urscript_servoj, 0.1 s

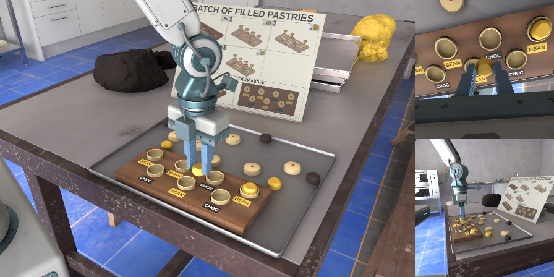R joints -3 25 -15 125 12 31 -32, 459 -68 74, 0 0 -100, 20 -98 0, 27. Torso joints 457. Base. Camera 107 -513 477, 55 65 -52, 76 -65 0
servoj([-0.0508, 0.4377, -0.2554, 2.1762, 0.2061, 0.5454, -0.5550])
rq_move(192)
set_torso([0.457])
set_base([0.000, 0.000, 0.0000])

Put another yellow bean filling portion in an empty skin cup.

servoj([-0.0819, 0.4220, -0.2463, 2.2415, 0.2113, 0.4986, -0.5273])
rq_move(194)
set_base([0.000, 0.000, -0.0003])
